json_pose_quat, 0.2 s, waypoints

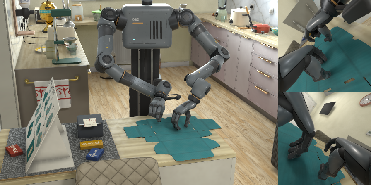R 518 27 921, 47 -17 -87, 81 -31 50, 28, tips 18 16 107, 27 77 109, 6 44 75, -13 40 67. L 515 150 899, 6 2 -100, -29 96 0, 36, tips 17 -21 123, 26 -73 124, 6 -73 124, -15 -73 121. Base. Camera 2188 -128 1686, -94 4 -34, 4 100 0
{"right": {"position": [0.518, 0.027, 0.921], "rotation": [0.211, 0.794, 0.550, 0.150], "gripper": 0.028, "thumb": [0.018, 0.016, 0.107], "index": [0.027, 0.077, 0.109], "middle": [0.006, 0.044, 0.075], "ring": [-0.013, 0.040, 0.067]}, "left": {"position": [0.515, 0.150, 0.899], "rotation": [0.033, -0.148, 0.988, 0.004], "gripper": 0.036, "thumb": [0.017, -0.021, 0.123], "index": [0.026, -0.073, 0.124], "middle": [0.006, -0.073, 0.124], "ring": [-0.015, -0.073, 0.121]}, "base": [0.000, 0.000, 0.000]}

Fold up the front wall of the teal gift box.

{"right": {"position": [0.513, 0.027, 0.929], "rotation": [0.203, 0.797, 0.550, 0.143], "thumb": [0.017, 0.016, 0.107]}, "left": {"position": [0.511, 0.152, 0.887], "rotation": [0.028, -0.147, 0.989, 0.014], "gripper": 0.038, "thumb": [0.017, -0.020, 0.124], "index": [0.026, -0.076, 0.126], "middle": [0.006, -0.072, 0.124], "ring": [-0.015, -0.074, 0.121]}}
